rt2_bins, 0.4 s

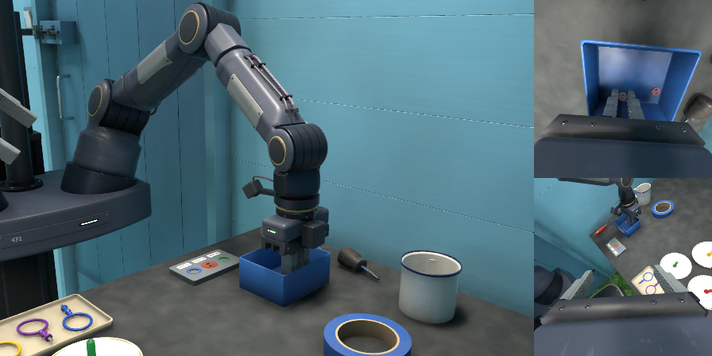R 416 -125 270, 24 70 -67, 85 -49 -21, 110. L 622 204 16, 1 0 -100, -9 100 0, 16. Camera 1145 -337 402, -71 65 -27, 67 74 1

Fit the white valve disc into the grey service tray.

0 128 128 128 128 128 128 0 129 128 128 129 128 128 224
